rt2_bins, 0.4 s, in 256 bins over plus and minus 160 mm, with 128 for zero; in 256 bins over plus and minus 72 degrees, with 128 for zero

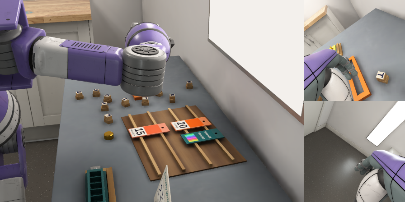R 355 -9 281, 0 0 -100, 100 0 0, 96, tips 15 -12 123, 21 106 124, 4 106 125, -13 107 122. L -206 541 63, 0 1 -100, 100 6 0, 62, tips 15 -8 124, 24 -85 125, 7 -86 126, -10 -40 66. Base. Camera 904 380 532, -89 15 -43, 18 98 -3

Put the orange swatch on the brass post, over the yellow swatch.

0 128 128 128 128 128 128 0 128 128 128 128 128 128 128 128 128 128 128 128 198 161 127 128 128 130 89 128 128 128 128 128 128 128 128 128 128 128 128 128 128 128
